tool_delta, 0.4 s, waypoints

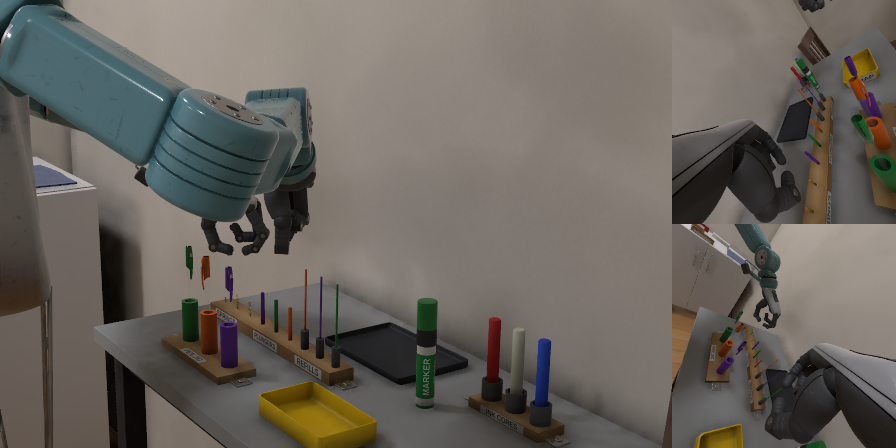R -57 387 1338, 2 99 10, 15 -10 98, 8, tips 17 29 107, 18 61 108, 7 44 74. L -145 488 1636, 10 99 -3, -96 11 25, 5, tips 18 -33 106, 18 -61 108, 7 -44 74. Base. Camera 1384, 0 26 97, 100 -1 0

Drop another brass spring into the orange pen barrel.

R500500500500500500497t500503499i500501500m500500500 L471515569500500500501t500501500i500500500m500500500 B500501500
